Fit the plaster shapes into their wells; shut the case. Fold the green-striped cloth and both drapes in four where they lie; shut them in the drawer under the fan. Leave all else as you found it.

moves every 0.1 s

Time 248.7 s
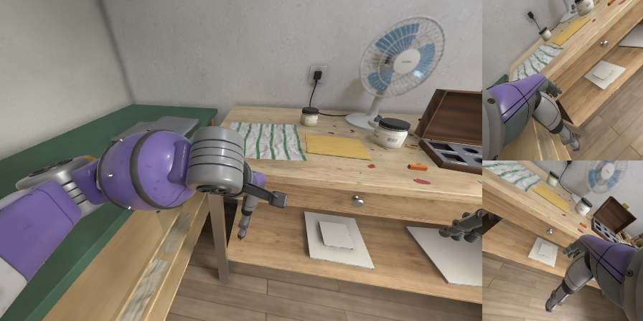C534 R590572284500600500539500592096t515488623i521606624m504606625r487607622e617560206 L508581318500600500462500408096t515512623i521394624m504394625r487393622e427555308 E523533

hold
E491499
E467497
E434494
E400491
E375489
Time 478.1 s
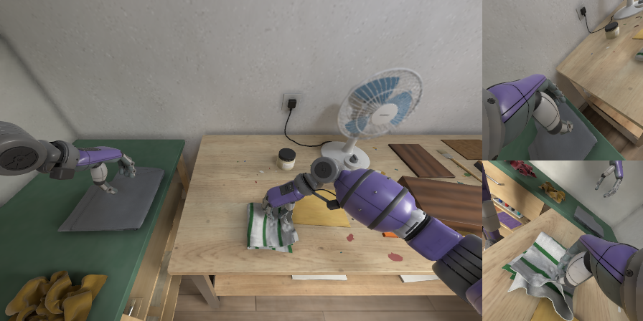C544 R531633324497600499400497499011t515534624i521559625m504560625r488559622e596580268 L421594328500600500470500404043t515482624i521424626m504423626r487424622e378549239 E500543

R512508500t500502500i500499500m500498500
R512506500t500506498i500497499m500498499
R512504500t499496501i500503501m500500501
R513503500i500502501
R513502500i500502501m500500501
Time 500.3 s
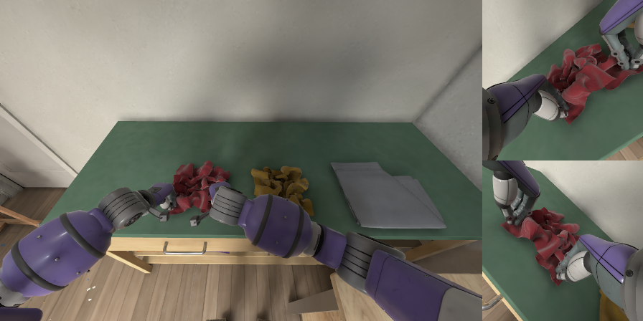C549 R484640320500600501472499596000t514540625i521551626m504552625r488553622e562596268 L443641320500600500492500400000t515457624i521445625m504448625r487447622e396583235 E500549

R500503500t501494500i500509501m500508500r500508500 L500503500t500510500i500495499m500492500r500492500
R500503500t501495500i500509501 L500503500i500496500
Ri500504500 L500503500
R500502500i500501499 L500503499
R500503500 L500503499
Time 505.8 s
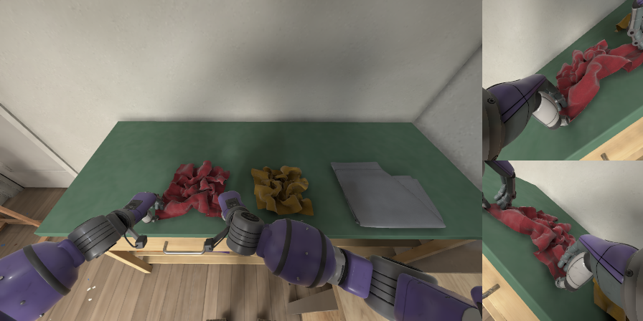C549 R490641315495598517471482594022t512527624i521564625m504564625r488565622e571599258 L433641315502598518489518402019t514470624i521436625m504436625r487436621e390576222 E500549

R499506506497500499500t506502500i500501500m500501500r500501500 L500504505496500501500t501505500i500499500m500499500r500499500
R499506506498501499500t506497499i500506500m500506500r500506500 L500504505497500500500t501510500i500494500m500494500r500494500
R499506506498501499500t507501500i500501500m500501500r500501500 L500504505497500500500t501506501i500498500m500499500r500499500
R499506505t507497499i500506500m500506500r500506500 L500504504t502510500i500494500m500493500r500494500
R498505505499500500500t507501500i500502500m500502500r500502500 L500503503498499500500t502507501i500498500m500498500r500498500
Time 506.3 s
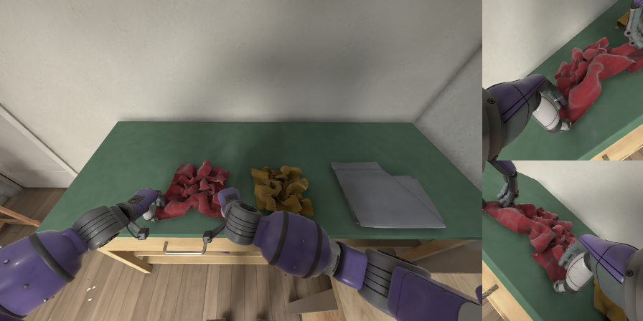C549 R490641317497599512471487595034t513520624i521569625m504569625r488569622e570598261 L433641317501599513489513402031t515478624i521431625m504431625r487431622e390576226 E500549

R498505504499500500500t507497500i500507500m500507500r500506500 L500504503498500500500t502511500i500494500m500493500r500493500
R498505504499500500500 L500503503498500500500t502511501m500496500
R498505503498500499500t507500500r500504500 L500504502497500500500
R498505502496500499500t507502500 L500504501495500500500
R498505501495500499500t507503500 L500504500494500500500
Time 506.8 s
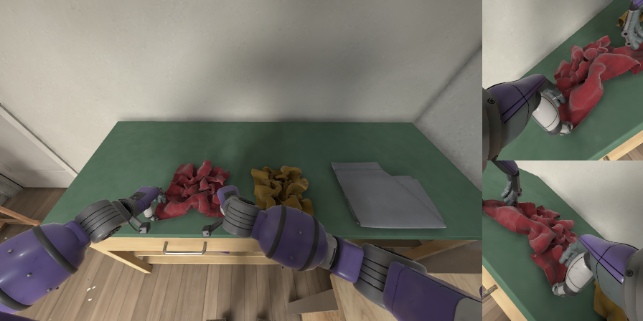C549 R490641318498600507471492595046t514515624i521575625m504576625r488576622e568598263 L433641319501600509489509401043t515483624i521425625m504425625r487424622e390576229 E500549

R499505501495501499500t503506501i500498500m500498500r500495500e497497507 L500505500494500501500
R499505500497501499500t502512499i500495499m500497499r500494500 L500504499495500501500t502506501
R498504500t502518498i499492499m500495499 Lt502505501
R499504500t502519497i499492499
Rt503515498i500496500r500498500 Lt501504501
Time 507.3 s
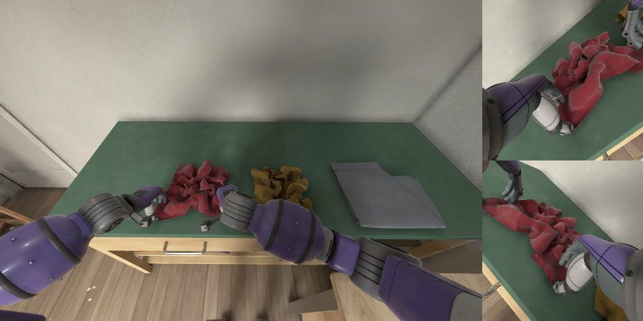C549 R489642318500600502471498596033t514522623i521568624m504571624r488570622e567597265 L433642319499600503489502401043t515483624i521425625m504425625r487424622e390576232 E500549

Rt502507499i500500501m500498500r500497500
Rt501502500i500501500m500498500r500496500
Rt501500501i500502501 Lt501504501
Rr500497500
Rt501500501 Lt501503500
Rt501499501m500499501r500498500
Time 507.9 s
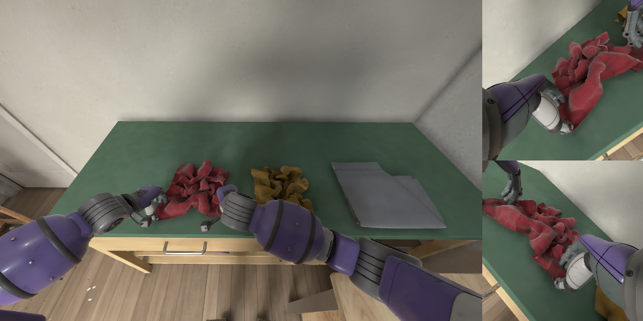C549 R489642318500600503471497596027t514527623i521568625m504569624r488565622e567597265 L433641319499600502489502401043t515483625i521425625m504425625r487424622e390576232 E500549

R500503500499500500500 L499504499t501503500
L500504500499499500500
R500504500498500499500m500499500r500499500 L500504500498499500500t501502500
R500504500 L500504499497500500500
R500504500498500499500r500499500 Lt501501500
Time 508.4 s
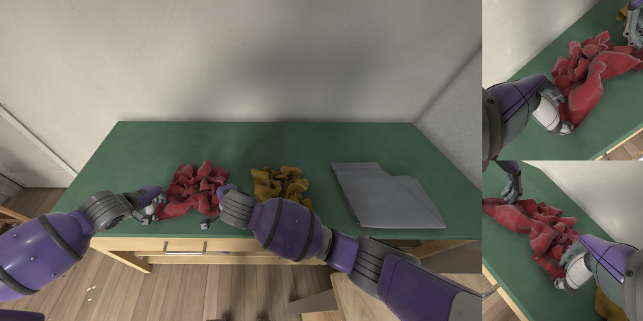C549 R489642319500600501471499596027t514526624i521568625m504568625r488563622e567597266 L433642319499600500489500401044t515484625i521425625m504425625r487424622e390576233 E500549

Li500501500m500501500r500501500
R501504499t501498500r500501500 L500504498t500497500r500505500
R501504498m500501500r500504500 L499505497t501485498i500508499m500504499r500506500
R501504497t500496500i500503500m500503500r500508500 Lt502473494i499514497m500507498
R501504497t500498500i500502500m500502500r500506500 L499504496t503466490i499519496m500509498r500503500
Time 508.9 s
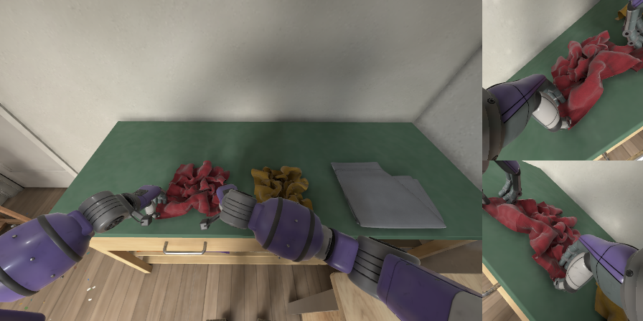C549 R489642318500600501471500596029t515525624i521569625m504569625r488568622e567597266 L433642319500600500489500401021t516466622i521430624m504430624r487430622e390576233 E500549

R501504497t500498501 Lt502474491i499519495m500509498r500504500
R502504496t500499501r500499500 L499503496t501488496i500514497m500508499r500506500
Rt500501500r500496500 L500503497t499498501i500508499r500507500
R501505496t501512497i500493499m501496499r500495500 L500504496t499504503i500505500m500503501r500506500
R501505496t502523493i500485497m501492498 Lt499505503m500502501r500505500
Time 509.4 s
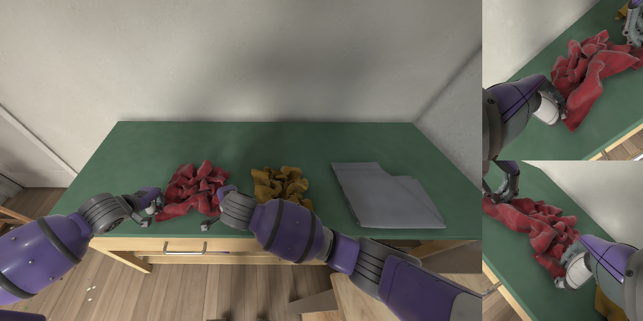C549 R490642318500600501471499596023t515532623i521571625m504568624r488566622e567597265 L433642318499600501489501401000t517454619i520440624m504439623r487438622e390576232 E500549

Rt503528489i500481495m500490497 L500505495t499507503i500503500r500505500
R502504495t502521492i499481495m500492498r500498500 L500505495t499507503m500501501
R502504495i499486496m500494499r500496500 L499505494i500502500m500500501r500503500
R501503496m500496500r500496500 L499505494t500499500i500506499m500502500
R501504497t501508497i500487496m500496500r500495500 L500505494t500496499
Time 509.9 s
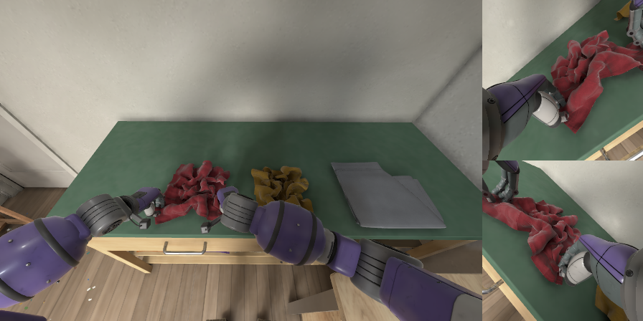C549 R490642316500600501471499596000t517552616i520559623m504558622r488561622e568597264 L433642317500600501489501401006t516460622i520437625m504440624r487443622e389575231 E500549

R501504496i500486496m500496500r500496500 Lt501487495i500513496m500505498r500501500
R501504496t501507497i500487496m500496499r500496500 L500505494t502485494i500515495m500505498
R501505495t502508496i499486495m500496499r500496500 L499505494t502485493i500516495m500505498r500501500
R500500500500500500500t499482508i500505502m500503503r500501500 L500500500500500500500t502484492i499516494m500506498r500501500
Rt500492505i500498500m500502502r500499500 Lt502484492i499517494m500506498r500502500
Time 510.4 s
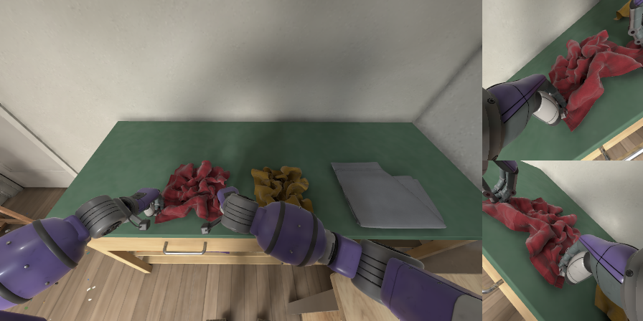C549 R490642316500600501471499596000t516548620i521559625m504556624r488557622e568597264 L433642316500600501490501401000t516454620i520442624m504445623r487444622e389575231 E500549

Rt501504499i500491497m500499500r500499500 Lt502483491i499517493r500502500
Rt503521490i499486494m500493497r500497500 Lt503482491i500518493m501506498r500502500
Li499518493r500502500
Rt502515493i499489496m500496499 Lt502484493i498516494
Rt502509496i500491497m500499499r500499500 Lt501488495i498514495m500504499r500502500
Rt502504499i500494498m501500500r500499500 Lt501494498i499511496m500502500
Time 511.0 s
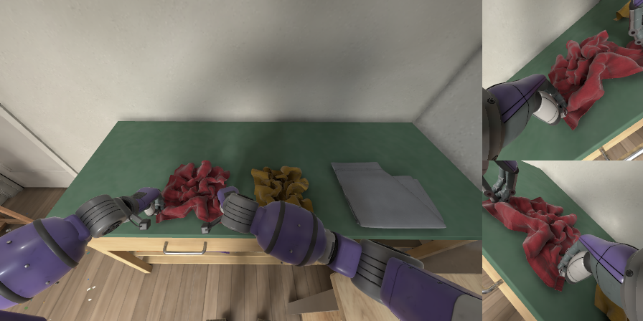C549 R490642316500600501471499596000t515550620i520557624m504554623r488554622e568597264 L433642316499600501490501401000t516453620i522442625m504446623r487448622e389575231 E500549

Rt501502500i500495499 Lt501496499i499510497r500502500
Rt501500501i500496499m500500501r500499500 Lt500498500i499509497m500501500
Rt501498501i500498500m500501501 Lt500501501i499506498m500500501
Rt500497501i500499500r500499500 Lt500503502i500505499m500499501
Rt500496501r500499500 Lt500505502i499504499
Rt500496501 Lr500501500
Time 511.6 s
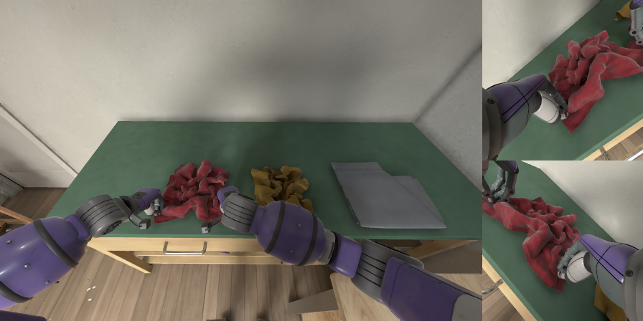C549 R490642316500600501471499596000t515544622i521557625m504555625r488553622e568597264 L433642317500600501490501401000t515458623i521444626m504446625r487449622e389575231 E500549

Rt500497501i500501500 Lt500503501
Rt500497501 Lt500502501
Lt500502501i500501500
Rm500501501
hold
Rt501501500i500499500 Lt500497499i500503499m500501500r500501500
Rt502511496i500494498m500497499 Lt501487496i500508497m500504499
R500500500t503522490i500488495m500494497 L500500500t503477490i499515494m500507497
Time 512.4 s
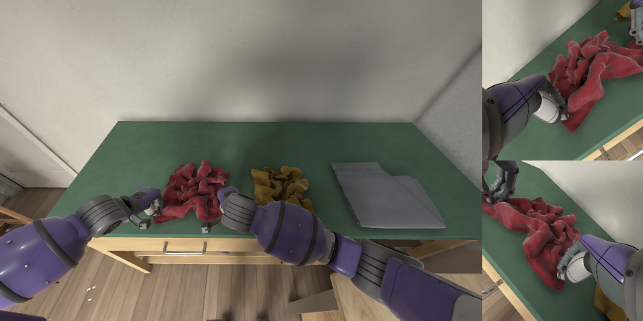C549 R490642316500600501471499596000t515544623i521556625m504555625r488553622e568597264 L433642316500600501490501401000t515459623i521446625m504447625r487451622e389575231 E500549

Rt504526486i499485493m500492496 Lt504472486i499518492m501508496
Lt504472485i499519491m501508496r500501500
R500498500 L500499500
R499497500t504520489 L499497500
R499496500i500484493 L499496500t504473486
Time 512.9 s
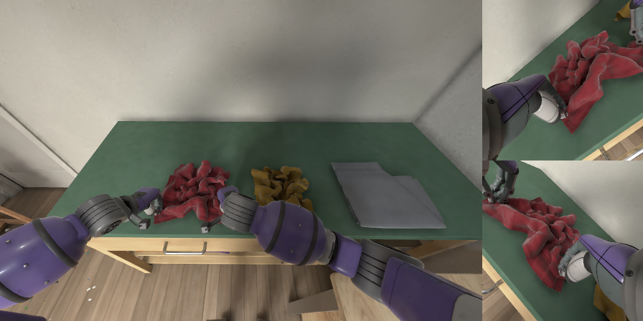C549 R490641316500600501471499596000t514550620i520556624m504552623r488553622e568597264 L433641316499600501490501401000t515457623i519445625m504448624r487452622e389575231 E500549

R500497500t501495504i501498501m500498502r500495500 L500497500
R500498500
Rt501495503i501497501r500499500
R500500500t500494501m500503500r500506500 L500500500
R501499499t500490500i500502499m500507499r500507500 L499498498t503478489i501516493m500505497r500498500
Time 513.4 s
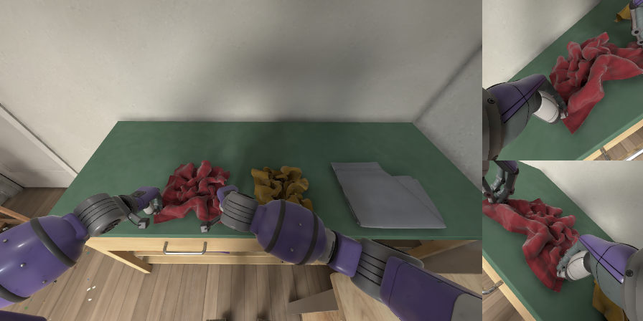C549 R490640316500600501471499596000t515544624i521555626m504551626r488550622e568597265 L433640316500600501490501401000t515457623i519445625m504448624r487452622e389574231 E500549

R503497498499500500500t500497500i500498499m500502500r500503500 L498496495499500500500t502491496i502508497m500501499r500495500
R504497496t500496500i500502500m500503500r500504500 L499497492t500504501i502500500m500496501r500493500
R505499496i500501500 L501498490t500506502i501498500m500495501r500493500
R505501495 L502501490500500499500t499507502m500495501r500495500
R504502496 L502503491i500498500
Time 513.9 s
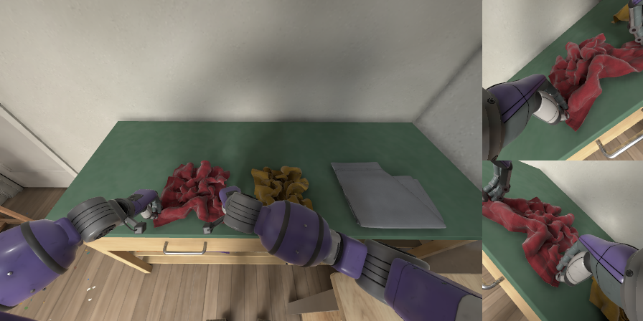C549 R492639315500600500471500596004t515537624i521556625m504556625r488557622e570597264 L433639312500600500489500401003t515462624i521444625m504443625r487444622e387572229 E500549

R502502497 L502503494t500502500m500499500
hold
R500501500 Lt500499500m500501500
Lt500499500
hold
R500501500 L500501500
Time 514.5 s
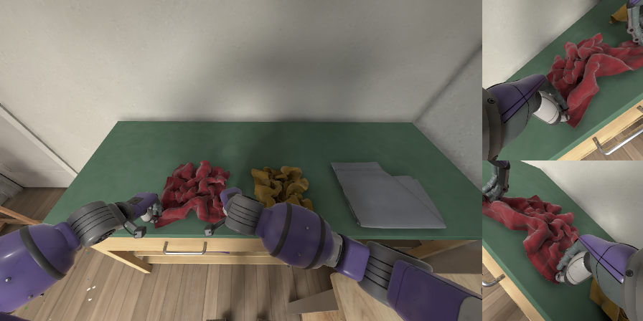C549 R493640314500600500471500596005t515537624i521557625m504557625r487557622e570597263 L433640311500600500489500401005t515463625i521443625m504443625r487443622e387572228 E500549

R500502500 L500502500
R500503500 L500503500
R500503500 L500503500
R500503500 L500503500
R500502500
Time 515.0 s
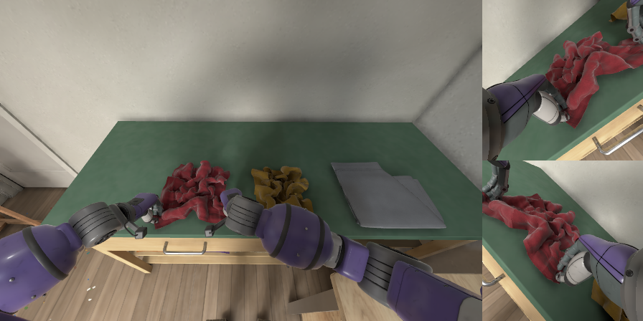C549 R493641314500600500471500596005t515537624i521557625m504557625r487557622e570597263 L433641311500600500489500401005t515463625i521443625m504443625r487443622e387572228 E500549

R500502500 L500502499
R500502500 L500503499
R500503499 L500503500
R500503499 L500503500
L499504500
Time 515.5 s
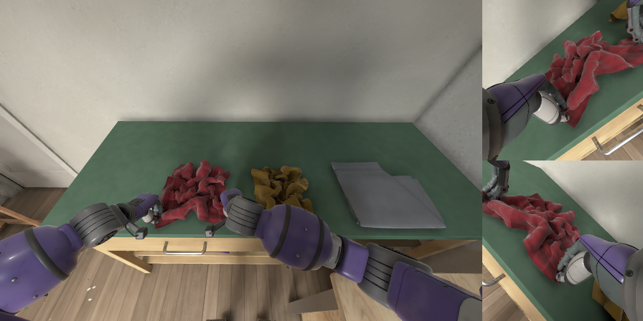C549 R493642314500600500471500596005t515537624i521557625m504557625r487557622e570597263 L433642311500600500489500401005t515464625i521443625m504444625r487443622e388573228 E500549

R500503499 L497503500
R501503498 L494503500
L492502500
R501503497t500499500 L491502500m500499500
R501502497 L490502500i499500500
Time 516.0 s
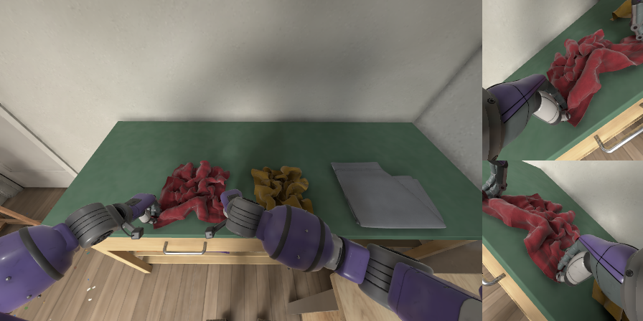C549 R493641313500600501471499596005t515538624i521559626m504557625r487557622e571597262 L431642311501600500489500401004t517462624i521443625m504443625r487443622e386571228 E500549

R502503497t500498501i500498500 L489502500500500501500
R502503497 L489502500t496501499
R502503496t501500500i500496499 L489502500
R502503496 L488502500t496502500
R502503496i499494498 L488502500t499502500
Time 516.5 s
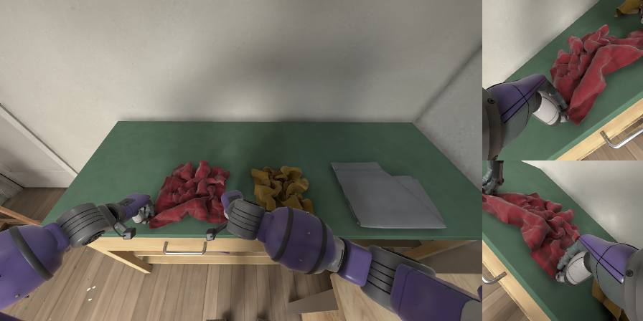C549 R493641312500600501471499596006t515537624i521559626m504557625r487557622e571598261 L426642311500600500489500401005t513463624i520444625m504443625r487443622e385568227 E500549

R502503496 L489502500t501497500i500502500m500501500r500505500
R502503496t499500500 L489502499t502491497i500504498m500502499
R502503496i500496499 L489502499t501500500i501500500m499500500r500501500
R502502496 L489502500t501497499i500502499m500501499r500503500
R502503496 L490502500t501495498i500504499m500502499
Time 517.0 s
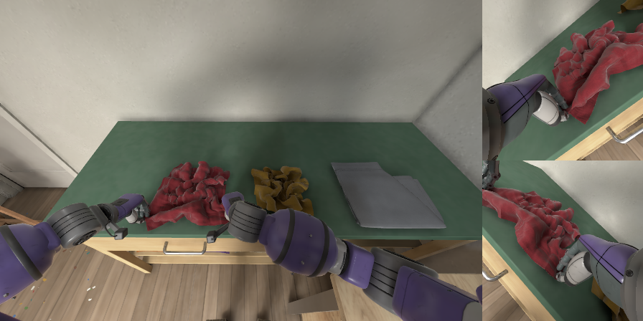C549 R494641311500600501471499596004t515538624i521556625m504557625r487557622e572598260 L421642311500600500489500401000t515460623i521446624m504444624r487447622e383564227 E500549

R502503496t500498501 L491502500t501491497i499505498m500503499
L491502499
R501503497 L492502499m500501500
R501503497t499497501 L493502500t501495498i500504499
Ri500498499 L495502500t501496499
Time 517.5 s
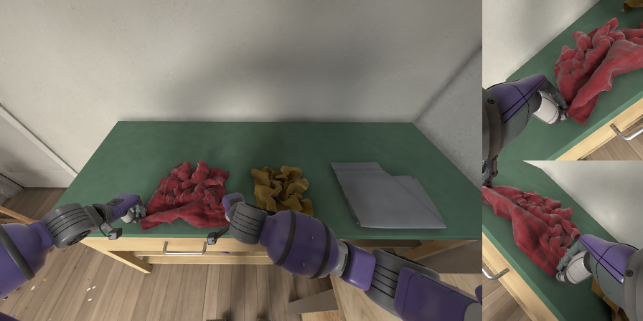C549 R494642310500600501472499596002t515539624i521556625m504557625r487557622e572598260 L419642311500600500489500401000t515458622i521446624m504446624r487449622e382562227 E500549

Rt499496501 L496502500t501497499i500503499m500499500
Rt499495501i500499499 Lt501498500m500499501
R501503499t499494501i500501500 Lt500507502i500496501m500497501r500495500
Rt499493501i500503501 Lr500494500
R501502499 Li500495502m500498501
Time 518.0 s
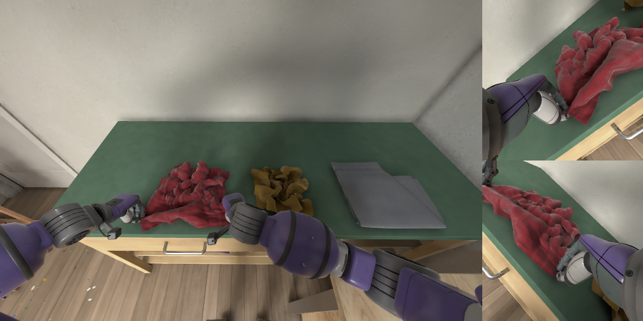C549 R494642310500600500471500596002t515539624i521555625m504557625r487557622e573598260 L418642311500600500489500401001t515461623i521446624m504444625r487444622e382562228 E500549

R501495499t499493501 L499494500t500503501i500495502
R501486501t500494501i500502501 L499483502t500503501i500494502
R500474506t500499500 L501471507i500498501
R499468509t501503500 L502465512i500501500
R498467514 L505465520
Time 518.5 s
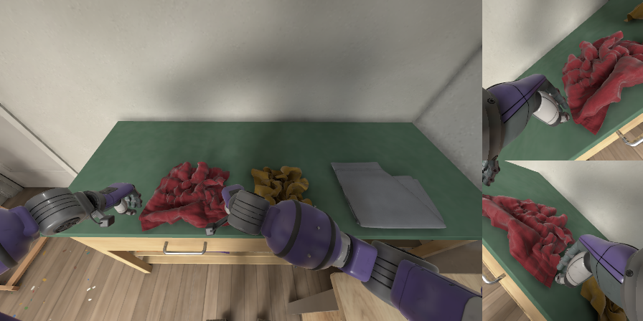C549 R494630313500600500471500596008t515534625i521557626m504557625r487557622e572596263 L418629315500600500489500401006t515464624i521442626m504443625r487443622e379555230 E500549

R498470521 L506469526i500502499
R497472525t500502500e493488524 L507472531t500499500
R497474527 L507473532
R497474528 L509473533
R498474528 L509473533
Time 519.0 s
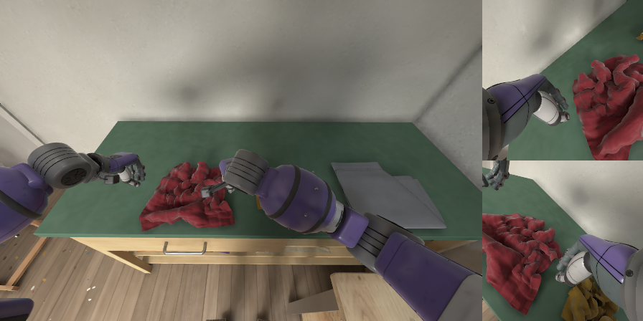C549 R493616326500600500472500596005t515537625i521557626m504557625r487557622e568590274 L423614331500600500489500401004t515463624i521443625m504443625r487443622e382561240 E500549

R498474529 L509475534
R497477530 L509478536
R496482532 L510484537500501500500
R497485535500502500500 L511488540500502500500
R497487536 L512490541500502500500
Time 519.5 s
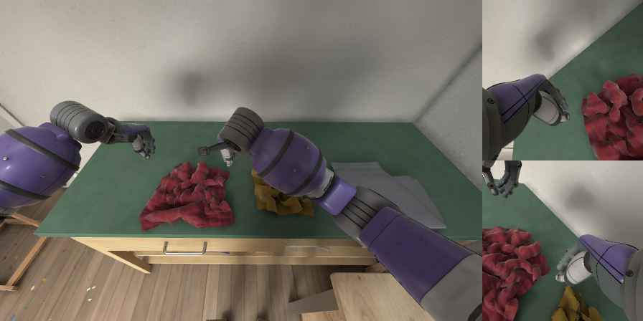C549 R492605343501600499473501596005t515537625i521557626m504557625r487557622e561583285 L428605351500600499487499401004t515463624i521443625m504443625r487443622e392568258 E500549

R497489536500502500500 L512490540501502501500
R497490532e489483515 L511491535501502501500
R497492527501502501500 L509493530
R498494521 L507495523500501500500
R498496515 L505496517
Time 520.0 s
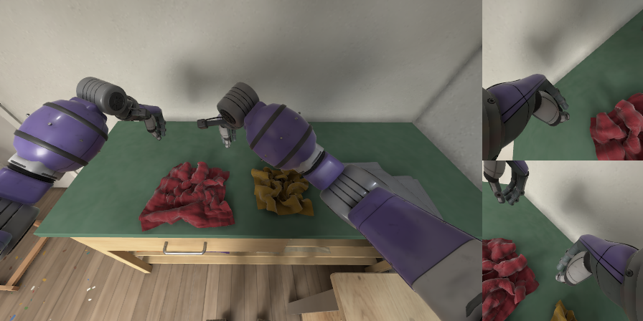C549 R490601358500600500475500597005t515537625i521557626m504557625r487557622e555575292 L433601367500600499484499401004t515463624i521443625m504443625r487443622e403569274 E500549

R499498508 L503497509
R500499503
hold
hold
R500501500 L500502500
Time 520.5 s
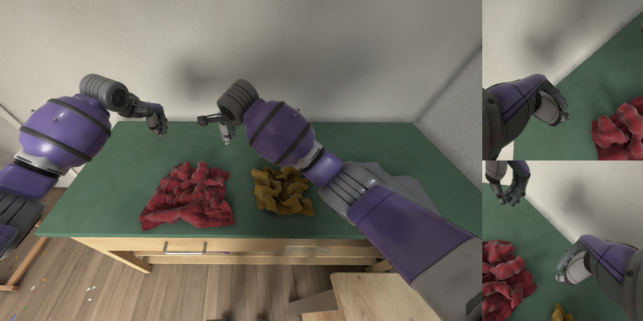C549 R490600359500600500475500597005t515537625i521557626m504557625r487557622e554574292 L434600368500600499485499401004t515463624i521443625m504443625r487443622e405568276 E500549

R500509499499500500500e497509499 L500509500499500500500e500507500
R500519499498500500500e493525499 L500520499e500519502
R500528498498500500500e491539500 L500529498498500500500e498531502
R499529499e492542500 L499528499e498535503
R499525500e492539501 L499524501e498532503
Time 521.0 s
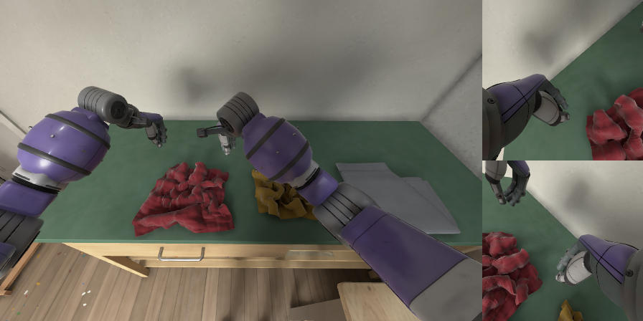C549 R490605351500600497475502597005t515537625i521557626m504557625r487557622e552580284 L433605360500600497485497401004t515463624i521443625m504443625r487443622e405571270 E500549

R500521500e493535502 L500520501e497530503
R500516501e493532503 L500516501e497527503
R500516501e492531503 L500516500501500500500e497527503
R500517501e492531502 L500516500e498527503
R500515501501500499500e491530501 L500515501501500500500e499526503
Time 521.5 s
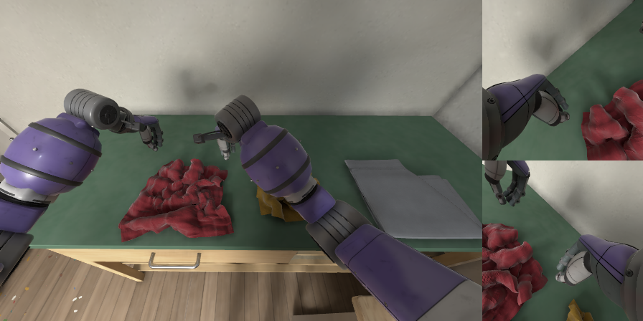C549 R490602344500600498476502597005t515537625i521557626m504557625r487557622e548585278 L433602353499600498484498401004t515463624i521443625m504443625r487443622e403573264 E500549

R500511501502500499500e489528501 L500511501501500500500e499524504
R500503501e489520501 L500503501501500500500e499517504
R500499500e493509500 L500498501501500500500
L500498501
R500501500
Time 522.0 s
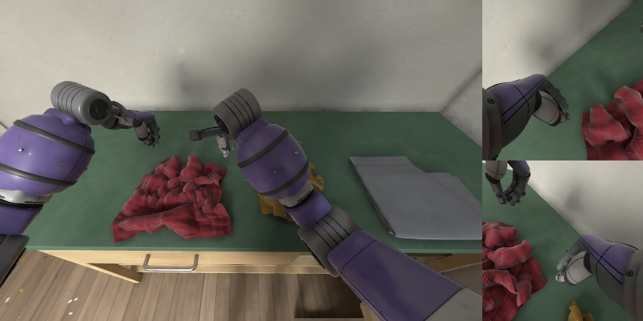C549 R490597342500600500476500597005t515537625i521557626m504557625r487557622e544587276 L433596352499600500485500401004t515463624i521443625m504443625r487443622e403574263 E500549

hold
hold
R499507499e505501499 L500508500
R499516498500501501500e511502498 L500516499
R499522497e515503498 L499523499500500499500
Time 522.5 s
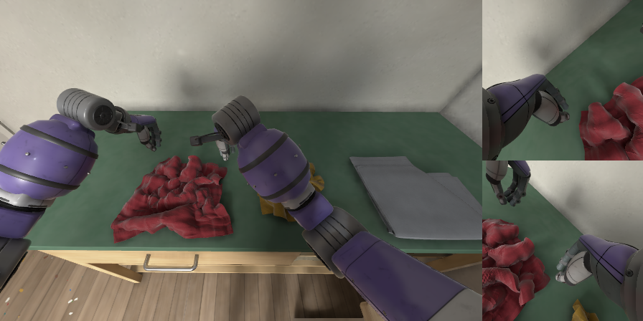C549 R490601342500600500476500597005t515537625i521557626m504557625r487557622e546587275 L433601351500600500484500401004t515463624i521443625m504443625r487443622e403575262 E500549

R498524497e515502498 L499525498
R497522497e510503497 L501523497
R497518496e505504495 L503519497
R497515495 L505515497
R496512495 L507511497
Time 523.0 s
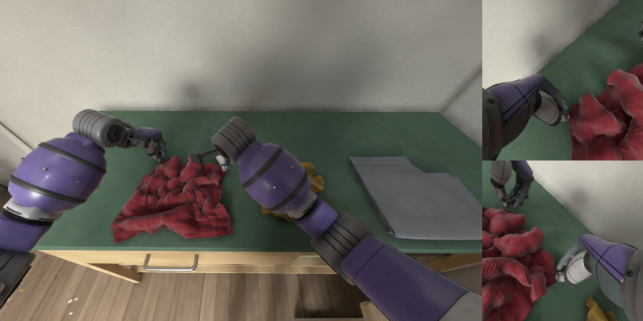C549 R488611340500600500476500597005t515537625i521557626m504557625r487557622e550589274 L435611350500600500484500401004t515463624i521443625m504443625r487443622e404579259 E500549

R496509496 L509507496
R496506497 L509504496
R498504498 L506502497
hold
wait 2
L500501500
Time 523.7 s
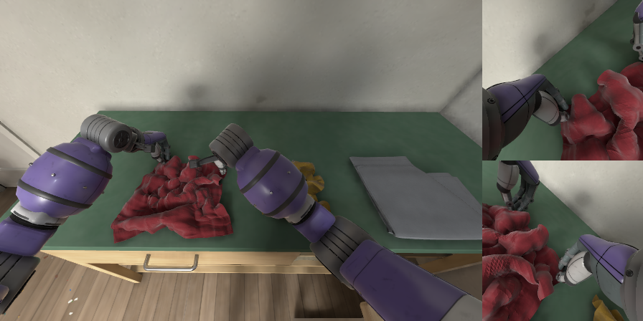C549 R487613339500600500476500597005t515537625i521557626m504557625r487557622e550590272 L438613349500600500485500401004t515463624i521443625m504443625r487443622e405581258 E500549

R500502500 L500502500
R500503500 L500503500
R500503499 L500503500
R500502500 L500503500
R500503500 L500503499
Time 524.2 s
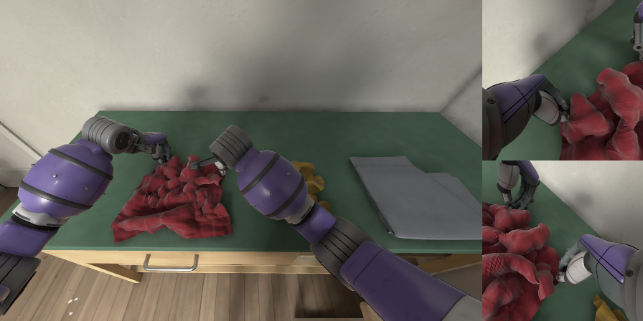C549 R487614339500600500476500597005t515537625i521557626m504557625r487557622e550591272 L438614349500600500484500401004t515463624i521443625m504443625r487443622e405581257 E500549

R500503500 L500503499
R500503500 L500503500
L500503501
L500503501
R500504501 L499504502
R500503503 L498503503
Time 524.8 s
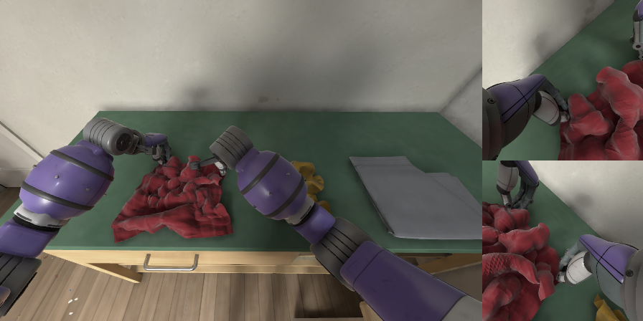C549 R487615339499600500476500597005t515537625i521557626m504557625r487557622e550591272 L438615349500600500485500401005t515464624i521444625m504443625r487443622e406581258 E500549

R501503505t500500499 L496503504
R502503508 L495503506t499499500
R502503509 L494503507
R502503509t499503499i500501500 L494503507
R502503509t499504499 L493503508t496496499
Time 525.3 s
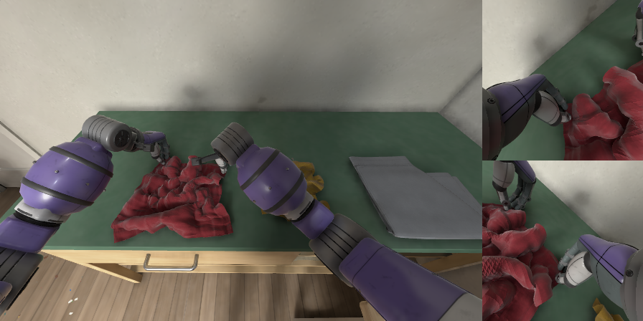C549 R487615342499600500476500597007t516534624i521555625m504556625r487557622e549590273 L436614351501600500485500401007t518466625i521443625m504443625r487443622e406581259 E500549

R503503510 L492503508t495496499
R503503511 L492503508t495495499
R503503511t499505499 L492503508t495496499
R503503512i501502500 L492503509
R503503512m500501500 L492503510t496497498
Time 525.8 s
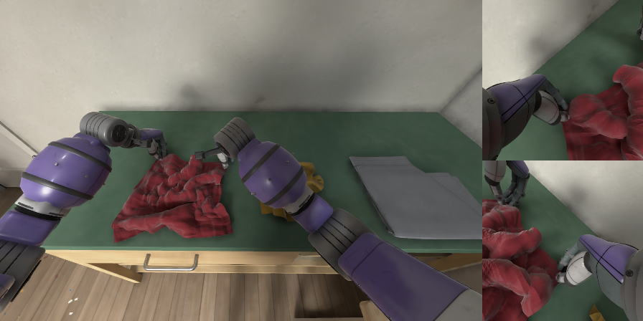C549 R488615347499600500476500597005t516536624i521556625m504556625r487557622e549588275 L432615355501600500485500401005t515463625i521443625m504443625r487443622e406579262 E500549

R503503512t498504500i501502501 L491503510
R503503512i500502501m501501501 L491502509
R504503513t499504499r500497500 L491502509t499499500
R504503513t500509497i499496499m500497499r500494500 L492502510t502502501i500498501
R504503512r500494500 L492503510t503502501
